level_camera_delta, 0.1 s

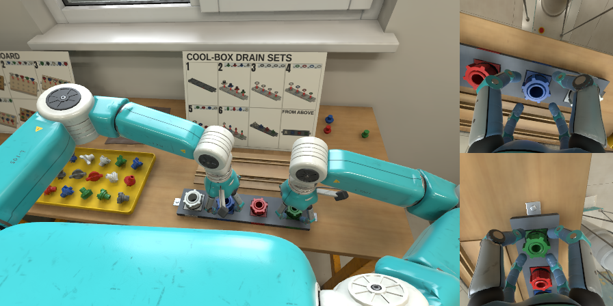R 123 590 279, 1 100 2, -86 1 -51, 50, tips 0 -31 123, 32 0 123, 0 32 123, -32 0 123. L -58 580 307, 0 100 -1, -64 -1 -77, 68, tips 0 41 123, 39 0 123, 0 -40 123, -39 0 123. Base. Camera 630, -6 78 63, 100 8 0

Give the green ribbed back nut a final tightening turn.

R500500499499442499501t500500500i500500500m500500500r500500500 L495483506500495500502t500501500i502500500m500499500r498500500 B500500500
